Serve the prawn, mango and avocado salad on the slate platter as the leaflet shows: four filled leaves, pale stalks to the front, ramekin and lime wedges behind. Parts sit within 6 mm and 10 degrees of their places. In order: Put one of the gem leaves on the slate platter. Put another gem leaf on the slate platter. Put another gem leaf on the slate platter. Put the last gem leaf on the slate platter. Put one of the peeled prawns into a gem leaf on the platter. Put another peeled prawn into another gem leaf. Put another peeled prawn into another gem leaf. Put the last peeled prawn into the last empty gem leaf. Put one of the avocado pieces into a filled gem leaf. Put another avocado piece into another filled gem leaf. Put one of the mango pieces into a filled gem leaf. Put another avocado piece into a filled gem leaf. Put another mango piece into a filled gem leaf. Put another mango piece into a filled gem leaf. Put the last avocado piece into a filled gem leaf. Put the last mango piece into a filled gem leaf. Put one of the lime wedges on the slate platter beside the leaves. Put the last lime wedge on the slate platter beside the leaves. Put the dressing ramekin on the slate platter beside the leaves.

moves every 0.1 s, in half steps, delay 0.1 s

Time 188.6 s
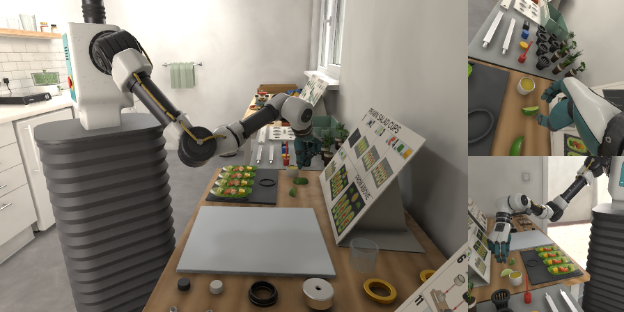C519 R556593490499600499566501575032t515524624i523570625m507571625r490540566l479539559e469564444

R497498501500578500500
R497498501499578502500
R497496501499578502500
R499496502499578502500
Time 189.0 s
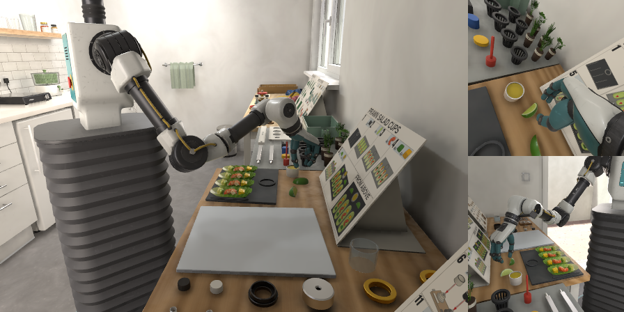C519 R556593490498600501596502530032t515524624i523570625m507571625r490540566l479539559e463570455

R497498501497578501500
R497498501497578501500
R497498501499578502500
R497498501499578502500
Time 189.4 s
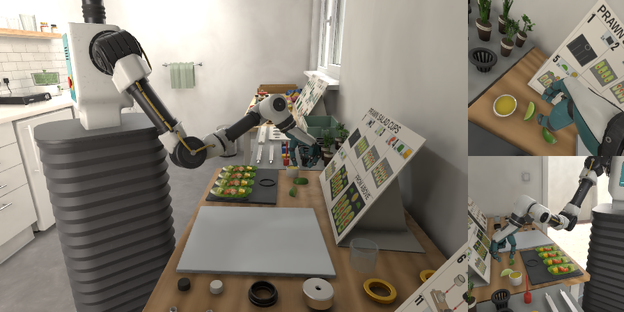C519 R556593490498600501597502476032t515524624i523570625m507571625r490540566l479539559e462572470

R497498501499578502500
R496498502499578502500
R496498502499578502500
R497496501501578503500
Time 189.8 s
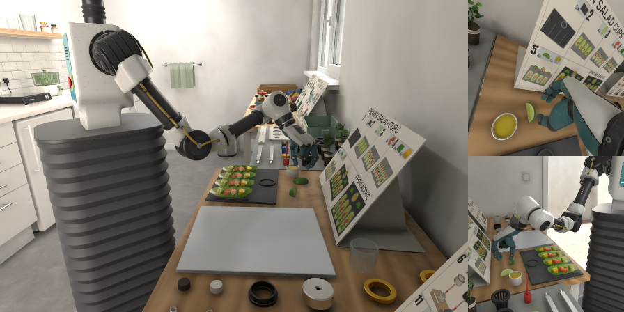C519 R556593490499600503570503429032t515524624i523570625m507571625r490540566l479539559e467567482

R498496499501578503500
R497496501500576500500
R496496502500566500500
R496496500500554500500
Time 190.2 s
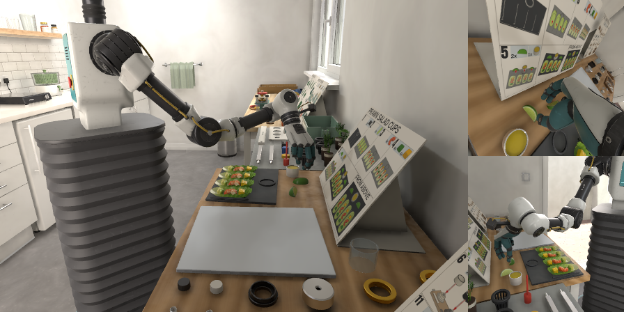C519 R556593490500600503523503403032t515524624i523570625m507571625r490540566l479539559e475558489

R497496498500532500500
hold
R497496501
hold
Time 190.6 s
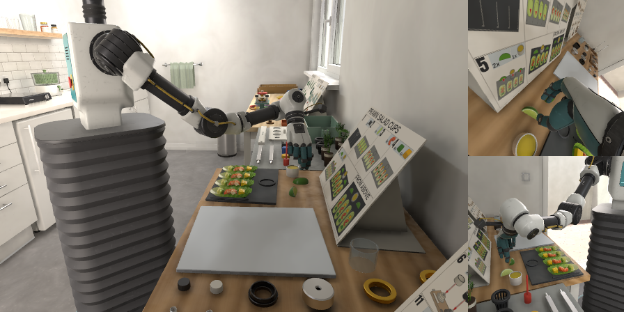C519 R556593490500600503504503400032t515524624i523570625m507571625r490540566l479539559e478555490

hold
R497518501500502500500
R497538501500504500500
R497546501
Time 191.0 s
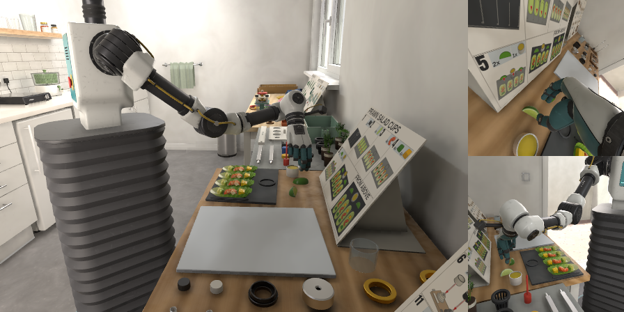C519 R556597490500600503503503400032t515524624i523570625m507571625r490540566l479539559e478555491

R499540502
R497540501
R497538501
R497528501
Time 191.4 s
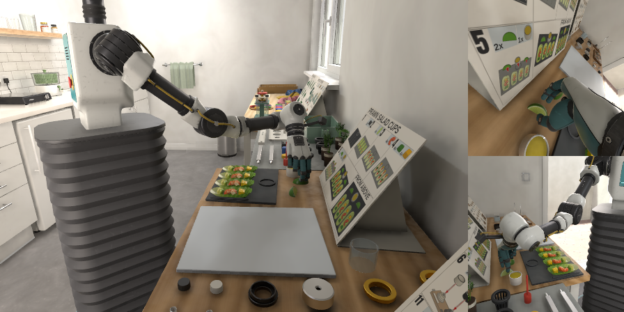C519 R556606490500600503503503400032t515524624i523570625m507571625r490540566l479539559e477555491

R497514501
R497504501
hold
hold
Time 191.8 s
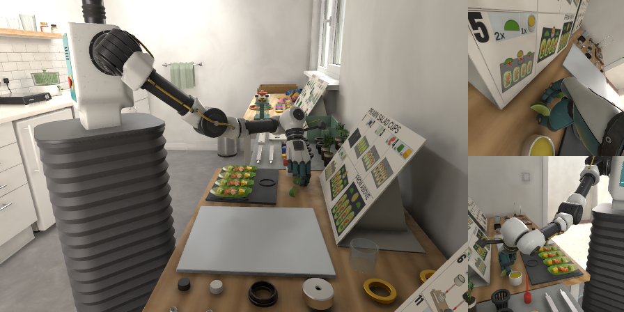C519 R556608490501600503503503400032t515524624i523570625m507570625r490540566l479539559e477554491

Rt500505500i500496500m500495500
hold
R497500501502500501500i500496500
Rt500504500i500495500m500495500
Rt500504500i500495500m500495500
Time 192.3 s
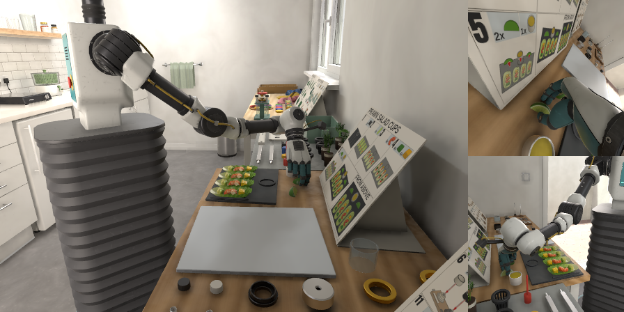C519 R556608490500600503502503400024t515528624i523568625m507566625r490540566l479539559e478554491

Ri500495500
Rt500504500i500494500m500495500
Rt500504500i500494500m500495500
Rt500499500i500493500m499500500
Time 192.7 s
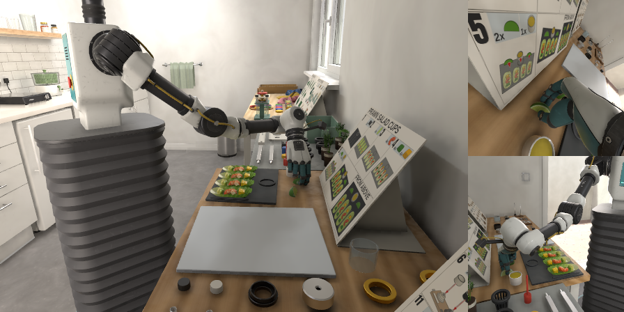C519 R556608490500600503502503400016t515532625i524563626m507561626r490540566l479539559e478554491

Ri500493500
Rt500502499i500498499m500498499
Rt500508498i499497498m500496499r500500499l500500499
Rt501510498m500495499r500500497l501500497
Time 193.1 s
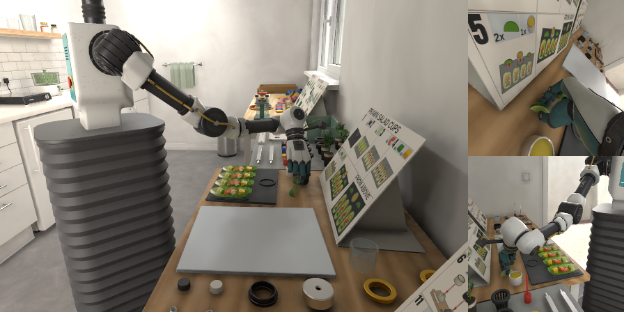C519 R556608490500600503502503400015t515530625i524559626m506561625r490540566l479539559e478554491

Rt501508498m500497499
Rm500496499r500500497
Rr500500497l500501498
hold
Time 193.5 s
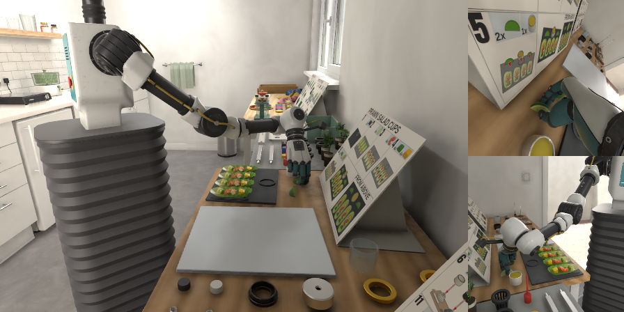C519 R556608490500600504502504400012t515533624i523560625m506560625r490540563l479539556e478554491

hold
Rt501506499r500501498l500501498
R496498500
R496496500
hold
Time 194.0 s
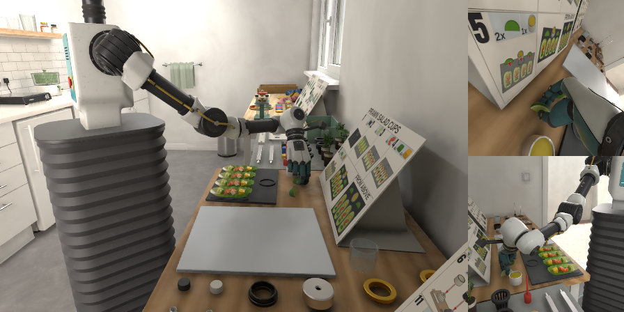C519 R556608490500600504503504400012t515532625i523560625m506560626r490541559l479541554e478555491

R497494501
hold
R497492501
R497490501
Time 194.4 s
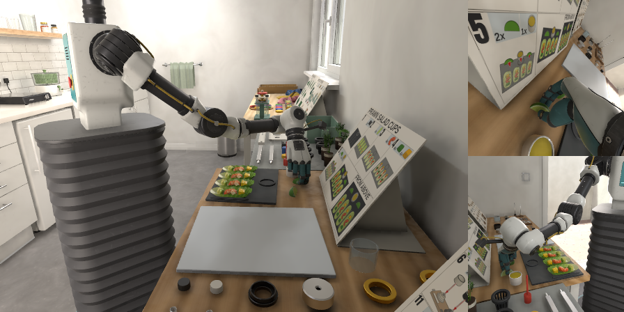C519 R556608490500600504503504400012t516532625i523560625m506559626r490541559l479541553e478555491

R497488501
R497486501
R497480501
R496470500
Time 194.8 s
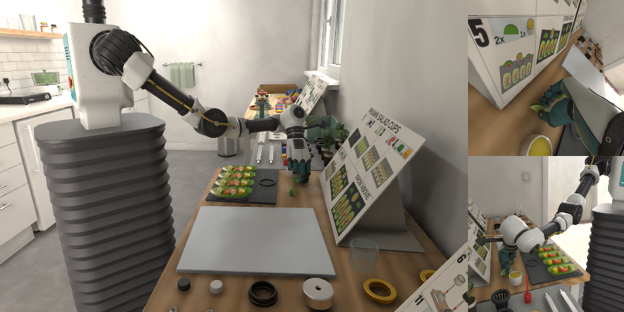C519 R556606490500600504503504400012t516532625i523560625m506559626r490541559l479541553e477555491

R493444496500494500500
R486426492500486500500
R471438483500468500500
R455466473500452500500
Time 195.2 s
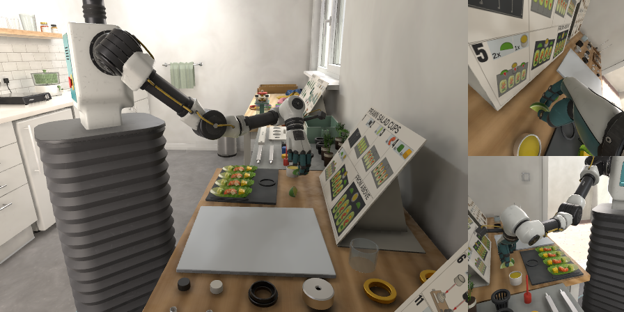C519 R554595489500600504509504401012t516532625i523560625m506559626r490541559l479541553e474559488

R444486464498440499500
R439492461498434499500
R437496460500430500500t499507498i500498500m500496498r499501499
R437496460500428500500
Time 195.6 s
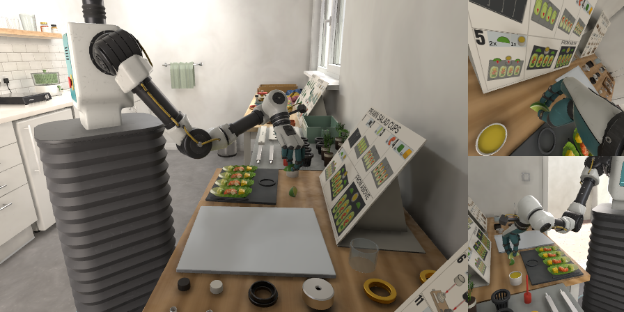C519 R543593481499600503550504413012t516532625i523560625m506559626r490541559l479541553e459573473

R439496461500430500500
R437496460500430500500
R439498461500430500500
R439502461500430500500
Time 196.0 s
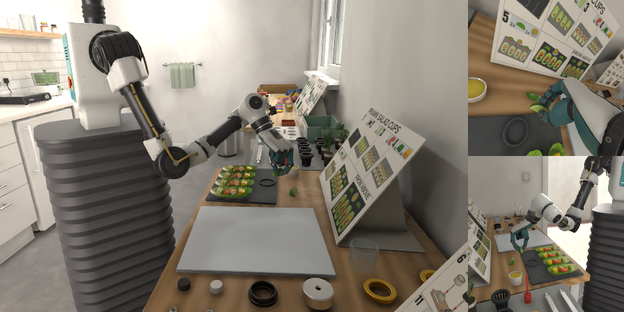C519 R531593473497600502585503448012t515533624i524560626m507559626r490541559l478541553e445577448

R448518469500442500500
R464540483502462501500
R482546494502482501500
R493538500500492500500
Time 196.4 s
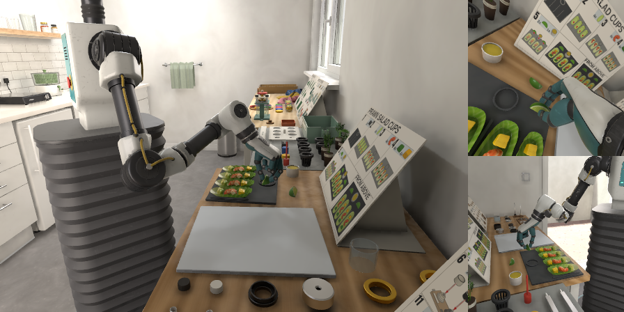C519 R522598467497600501598504481012t515533624i524560626m507559626r490541559l478541553e436571426

R499528502500498500500
R500524500
R500516500
R499510502
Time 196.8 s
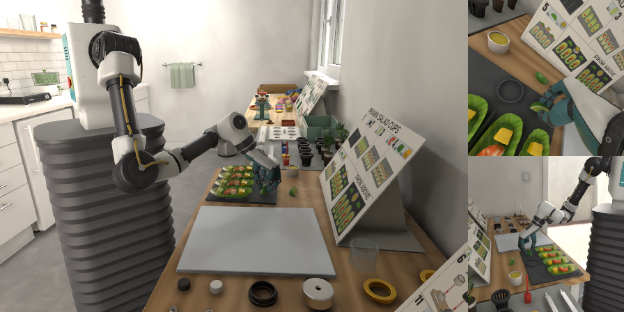C519 R522604467496600501598504483012t515533624i524560626m507559626r490541559l478541553e434572426

R501504503
R501500503
hold
hold
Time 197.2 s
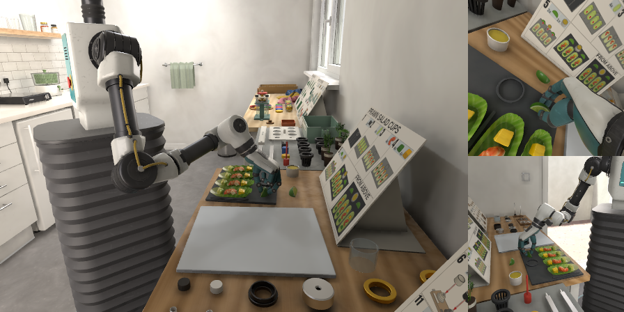C519 R522606467496600501598504482012t515533624i524560626m507559626r490541559l478541553e433573427

Rt501506498
hold
hold
hold
R501498503t500504499m499497498
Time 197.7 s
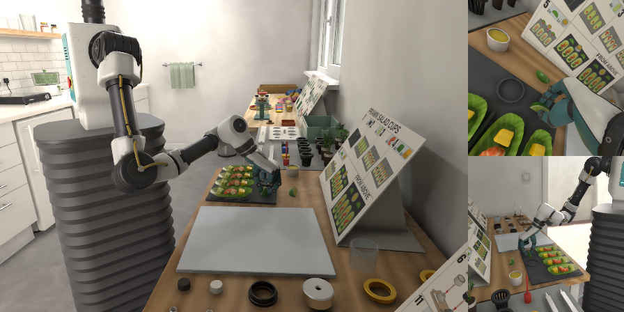C519 R522606467496600501598504482012t516533624i524560626m507559625r490541559l478541553e433573427

Rt500501500i500499500m500499500
Rt500499500i500501500m500501500
Rt500497500i500504500m501504500
Rt500495500i500507500m500507500
